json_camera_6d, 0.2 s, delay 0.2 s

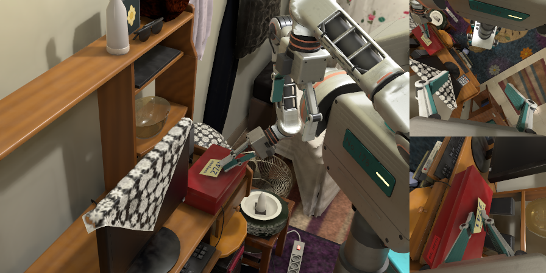R 77 102 1880, -84 53 14, -49 -61 -62, 18. L 190 -37 1137, -5 81 59, 32 57 -75, 144. Camera 1307, 5 -81 -59
{"right": {"position": [0.077, 0.102, 1.880], "rotation": [0.240, 0.585, -0.775, -0.494, -0.613, -0.616], "gripper": 0.018}, "left": {"position": [0.190, -0.037, 1.137], "rotation": [0.945, -0.151, 0.292, 0.324, 0.574, -0.752], "gripper": 0.144}}

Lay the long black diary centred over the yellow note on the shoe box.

{"right": {"position": [0.105, 0.099, 1.886], "rotation": [0.240, 0.585, -0.775, -0.494, -0.613, -0.616], "gripper": 0.018}, "left": {"position": [0.190, -0.037, 1.137], "rotation": [0.945, -0.151, 0.292, 0.324, 0.574, -0.752], "gripper": 0.144}}
